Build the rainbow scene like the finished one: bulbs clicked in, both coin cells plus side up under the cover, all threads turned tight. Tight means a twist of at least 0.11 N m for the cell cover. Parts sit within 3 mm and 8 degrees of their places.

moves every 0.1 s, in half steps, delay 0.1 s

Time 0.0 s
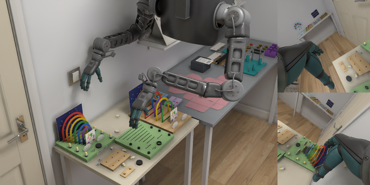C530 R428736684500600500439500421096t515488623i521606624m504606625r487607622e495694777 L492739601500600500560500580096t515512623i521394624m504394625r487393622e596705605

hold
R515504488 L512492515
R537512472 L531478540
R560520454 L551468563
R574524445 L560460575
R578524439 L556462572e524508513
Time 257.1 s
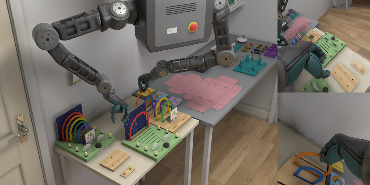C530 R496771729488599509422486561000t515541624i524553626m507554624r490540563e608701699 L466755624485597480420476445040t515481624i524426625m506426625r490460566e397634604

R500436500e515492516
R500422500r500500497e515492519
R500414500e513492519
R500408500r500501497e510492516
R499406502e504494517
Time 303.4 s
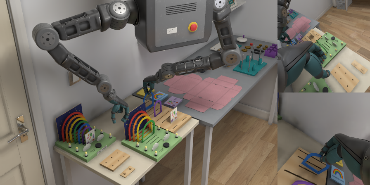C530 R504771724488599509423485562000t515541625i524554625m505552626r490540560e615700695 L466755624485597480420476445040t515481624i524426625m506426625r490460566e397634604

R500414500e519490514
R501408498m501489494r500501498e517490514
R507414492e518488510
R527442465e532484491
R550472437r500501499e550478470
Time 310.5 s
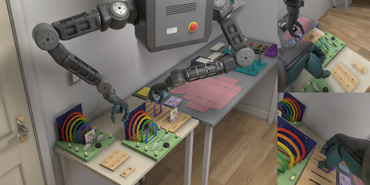C530 R514767690489599508420486559027t515526624i523568625m507568625r490540566e627694677 L466755624485597480420476445040t515481624i524426625m506426625r490460566e397634604

R517520587e507498553
R514538573500502500500e497502540
R509552545e488508516
R506552527e485510505
R502534510e489506498
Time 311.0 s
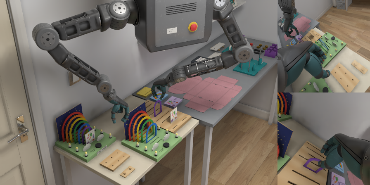C530 R518773711488599509422486560027t515526624i523568625m507568625r490540566e628694688 L466755624485597480420476445040t515481624i524426625m506426625r490460566e397634604

Re494502498
hold
R501500498
R500502500t500505500i500495500m500496500
R497512503501502498500
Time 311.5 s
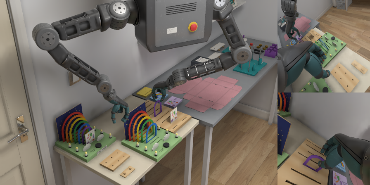C530 R519777712488599509422486561026t515526624i523567626m507568625r490540566e626694688 L466755624485597480420476445040t515481624i524426625m506426625r490460566e397634604

R492522506t500505500i500494500m500496500
R493522505500502500500t500504500i500494500m500496500
R497516503t500504500i500494500m500496500
R502510501t500504500i500494500m500496500
Rt500504500i500494500m500495500
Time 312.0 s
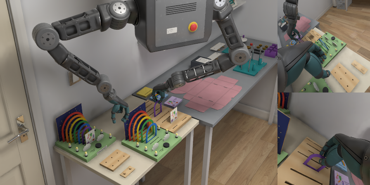C530 R518782713489599509422486561011t515534624i523558626m507561625r490540566e624696687 L466755624485597480420476445040t515481624i524426625m506426625r490460566e397634604

Rt499504500i500494500m500495500
Rt499504500i500495499m500495500
Rt500505500m500495500
Rt500500499i500498499m500495500
Rt501506498i499496499m499499499
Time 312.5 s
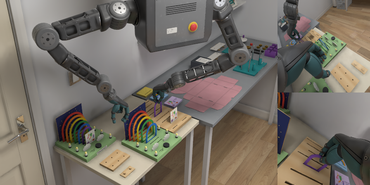C530 R518782713489599509422486561000t515538625i524553626m507554625r490540566e623696687 L466755624485597480420476445040t515481624i524426625m506426625r490460566e397634604

R500496500t501514495i498492497m499496497r500500498
R500482500t502522492i497489496m499494496r500500497
R500462500t502522491i497489495m499492495
R500446500i497488495r500500497e522488514
R500434500r500500497e524486518
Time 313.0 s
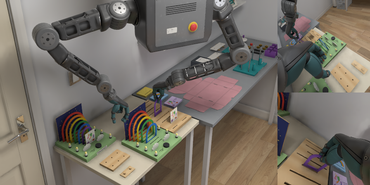C530 R518777713489599509422486562000t515540624i524551626m506553624r490540563e625695687 L466755624485597480420476445040t515481624i524426625m506426625r490460566e397634604

R500422500m500491496e525484517
R500412497r500500497e527482515
R509418487e529480507
R521432470r500501497e534476495
R538460441e542470473
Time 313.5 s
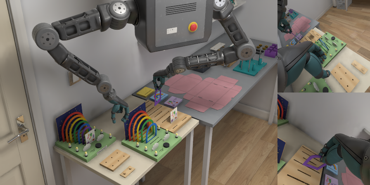C530 R519757711489599509422485561000t514540624i525551625m506554625r490540558e632691691 L466755624485597480420476445040t515481624i524426625m506426625r490460566e397634604

R554484420e547462458
R563500406t503520492r499501499e549458453
R563502403e547454456
R561502402e541456459
R554504404e530462460
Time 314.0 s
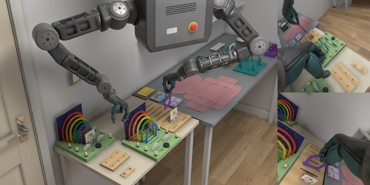C530 R533753690489599509422485561000t515539624i525550625m506553625r489542556e643681682 L466755624485597480420476445040t515481624i524426625m506426625r490460566e397634604

R519518408504500498500e499494446
R477532411508500497500e463524433
R443542416508500497500
R432546420508500494500
R431548421510500495500
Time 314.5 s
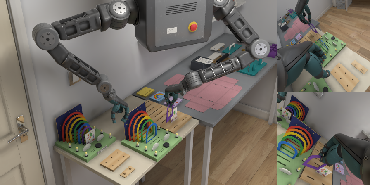C530 R531760667491599514422484561000t515539624i525550625m506553625r489542556e640681667 L466755624485597480420476445040t515481624i524426625m506426625r490460566e397634604

R428548421510500495500t504521491i495488495r500501499
R429548423510500495500
R430546425508500494500
R441540433507500495500
R455530451505500497500
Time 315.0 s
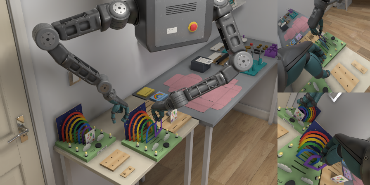C530 R513772647496597523421483559000t514540624i523551626m506553625r489543555e616691651 L466755624485597480420476445040t515481624i524426625m506426625r490460566e397634604

R475518473
R491506489
hold
hold
R500500500500502500500
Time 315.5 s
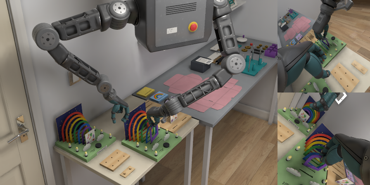C530 R509775642497597525421482559000t514540624i522551626m506553625r489543555e606693647 L466755624485597480420476445040t515481624i524426625m506426625r490460566e397634604

R500500500499512502500
R500500500497520503500
R500502500497516503500
R500504500
R499506502
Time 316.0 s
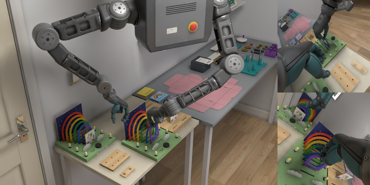C530 R509776642497597524428482567000t514540624i522551626m506553625r489543555e604692645 L466755624485597480420476445040t515481624i524426625m506426625r490460566e397634604

R497506500
R499504502
R499504502
R499504502
R499504502
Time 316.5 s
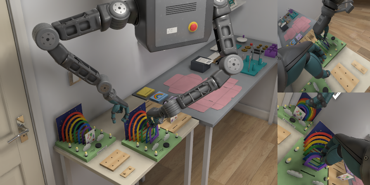C530 R508777643497597524428482567000t514540624i522551626m506553625r489543555e604693646 L466755624485597480420476445040t515481624i524426625m506426625r490460566e397634604

R498506499497500500500
R501506498496500502500
R501506498495500503500
R504506501493500505500
R503506505492500506500
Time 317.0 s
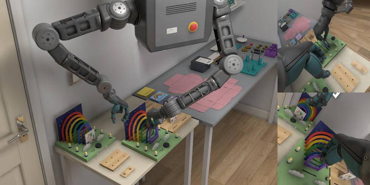C530 R508778642496598521428483568000t514540624i522551626m506553625r489543555e604693646 L466755624485597480420476445040t515481624i524426625m506426625r490460566e397634604

R505506510490500505500t503520492i498488495m499491495
R506506511489500506500
R508506512490500505500
R508508512492500506500
R505506510493500505500
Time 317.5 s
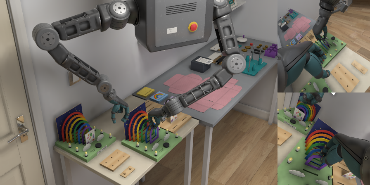C530 R510780644491599513429485569000t514539624i524551626m506553624r489543555e608693649 L466755624485597480420476445040t515481624i524426625m506426625r490460566e397634604

R506506508493498505500
R505508507
R503510505497500500500
hold
R500502500
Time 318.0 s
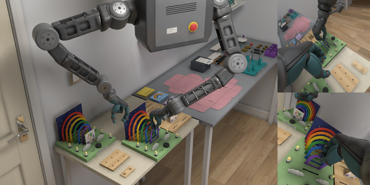C530 R511782646489599508429486569000t514539624i524551626m506553624r489543555e610694652 L466755624485597480420476445040t515481624i524426625m506426625r490460566e397634604

hold
R500502500
Rt503517494i497491496m500493497
R500500500t501506498i499496499m500497499
R501496498t500499500i500501500m500501500
R500490497t500497500i500503500m500503500
R500484497t500496500i500506500m500505500
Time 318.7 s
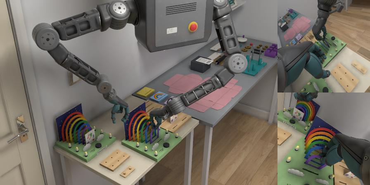C530 R511781646489599508429486569001t514537625i523551626m506554625r489543555e610694652 L466755624485597480420476445040t515481624i524426625m506426625r490460566e397634604

R500478500t501488499i501515498m500513500r500498504
R502472504t501488499i502522497r500499505
R511470518t501493500i501515498r500499505
R522472535501498498500t500499500i500506500r501499506
R538482557501496498500i499498501e551494536
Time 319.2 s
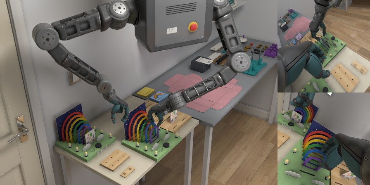C530 R512775648489599508429486569029t515525624i524570624m506567625r489542561e614692651 L466755624485597480420476445040t515481624i524426625m506426625r490460566e397634604

R548492576503494500500t500501500r500499504
R554500587502494501500
R556500585500494500500
R554500584500494500500r500500501
R554500584
